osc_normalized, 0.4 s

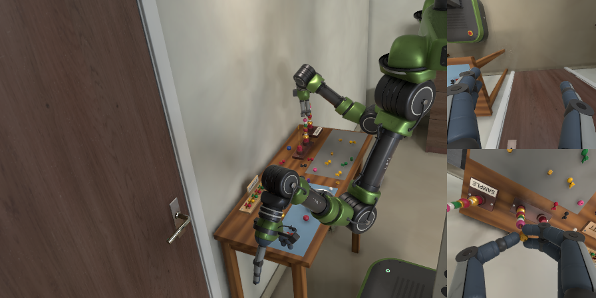R 601 -260 982, -1 0 -100, -54 84 0, 3, tips 0 -11 129, 12 10 131, -12 9 131. L 303 661 1036, 0 0 -100, 13 99 0, 126, tips 0 75 145, 12 -74 147, -12 -74 147. Base. Camera -116 1335 1880, 52 -68 -51, -83 -53 -15

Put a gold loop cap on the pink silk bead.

[0.007, -0.014, -0.065, 0.000, 0.000, 0.000, 0.99, 0.000, 0.000, 0.000, 0.000, 0.000, 0.000, 0.000, 0.000, 0.000, 0.000, 0.000, 0.000, 0.000, 0.000, 0.000, -1.00, 0.000, 0.000, 0.000, 0.000, 0.000, 0.000, 0.000, 0.000, 0.000, 0.000, 0.000, 0.000]
